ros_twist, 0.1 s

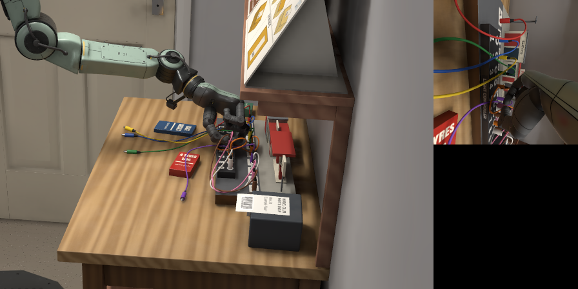R 663 -96 75, 16 -80 -58, 98 20 0, 0, tips 22 41 129, 26 64 131, 8 54 77, -14 51 68. Camera 402 -1720 866, 12 89 -44, 99 -11 5

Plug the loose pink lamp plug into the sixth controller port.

twist: {linear: {x: 0.001, y: 0.000, z: -0.011}, angular: {x: 0.00, y: 0.00, z: 0.00}}
gripper: {position: 0.000}
thumb: {thumb_x: -0.008, thumb_y: 0.002, thumb_z: -0.010}
index: {index_x: 0.003, index_y: 0.000, index_z: -0.009}
middle: {middle_x: 0.000, middle_y: 0.012, middle_z: -0.011}
ring: {ring_x: 0.000, ring_y: 0.000, ring_z: 0.000}
